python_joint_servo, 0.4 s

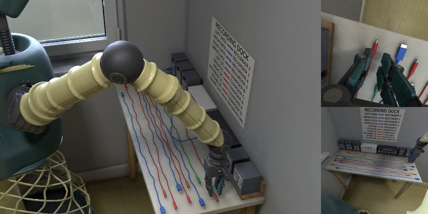R joints 146 38 -12 104 -38 -37 99, 647 -573 804, 0 0 -100, -99 17 0, 22. Torso joints 534. Base. Camera 76 -1419 1904, 31 75 -59, 92 -38 0
arm.servo_j([2.542, 0.656, -0.203, 1.811, -0.666, -0.654, 1.725])
arm.gripper.move(0.022)
torso.move(0.534)
base.move(0.000, 0.000, 0.000)

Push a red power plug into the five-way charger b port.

arm.servo_j([2.484, 0.647, -0.193, 1.789, -0.656, -0.623, 1.739])
arm.gripper.move(0.017)
